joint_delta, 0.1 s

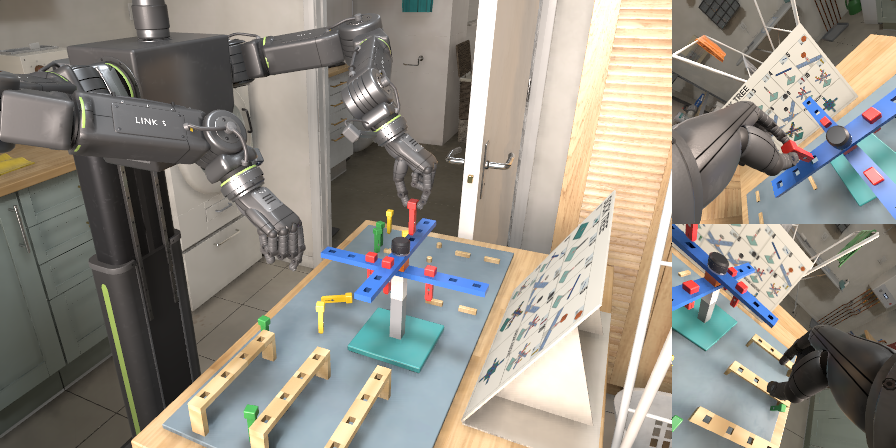R joints 117 62 -126 132 53 -64 83, 462 -220 1085, -3 0 -100, 100 -4 -3, 16, tips 13 20 104, 13 60 106, 5 36 63, -9 34 56, -18 33 50. L joints 102 20 -106 93 63 -67 81, 588 17 1112, 1 0 -100, -100 2 -1, 5, tips 13 -26 104, 13 -50 105, 6 -38 53, -8 -36 48, -18 -35 43. Torso joints 833. Base. Camera 860 -811 1476, -41 80 -43, 89 45 -2

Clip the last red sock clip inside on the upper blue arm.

R500500500500500500500501t501499500i500500500m500500500r500500500l500500500 L485497493497482508510495t501489497i502510496m500500500r500501501l500500500 B500500500
